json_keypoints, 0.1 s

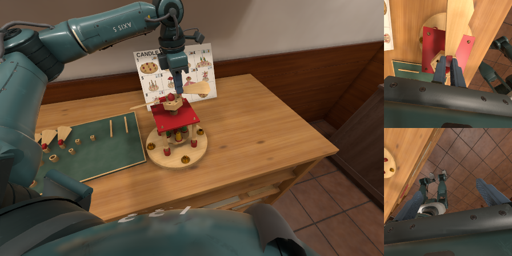R 386 -285 535, 0 0 -100, 0 -100 0, 110. L 499 245 282, 4 -5 -100, -74 -67 0, 11. Base. Head 23 46. Camera 103 32 556, 64 27 -72, 39 -92 0
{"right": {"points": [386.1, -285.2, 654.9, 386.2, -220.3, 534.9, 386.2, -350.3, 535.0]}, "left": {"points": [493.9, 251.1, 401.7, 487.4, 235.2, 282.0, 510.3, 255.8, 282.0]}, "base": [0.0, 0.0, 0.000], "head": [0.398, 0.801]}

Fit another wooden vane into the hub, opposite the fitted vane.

{"right": {"points": [386.6, -285.8, 654.6, 386.6, -220.8, 534.6, 386.6, -350.8, 534.6]}, "left": {"points": [493.6, 251.9, 395.6, 489.1, 236.9, 275.9, 508.5, 254.3, 275.8]}, "base": [0.1, 0.0, 0.000], "head": [0.396, 0.799]}
